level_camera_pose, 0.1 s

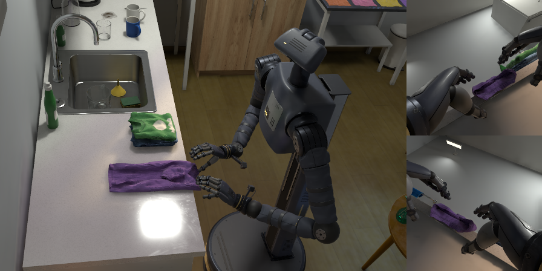R 135 1429 1419, -78 34 -53, -28 -94 -19, 88, tips 15 -5 124, 21 99 126, 4 98 126, -13 99 122, -28 98 106. L 158 1428 1286, -91 34 23, 33 94 -8, 88, tips 15 5 125, 21 -98 126, 4 -99 126, -13 -99 122, -28 -98 106. Base. Camera 1434, 7 66 74, 99 -11 0
R534857605422534447472406481088t500500500i500500500m500500500r500500500l500500500 L540857572409534523533594492088t500500500i500500500m500500500r500500500l500500500 B500500500

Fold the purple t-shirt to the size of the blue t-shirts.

R531857603422534448472406481083t500504501i500499500m500499500r500499500 L536857572409534523533594492083t500496500i500501500m500502500r500502500
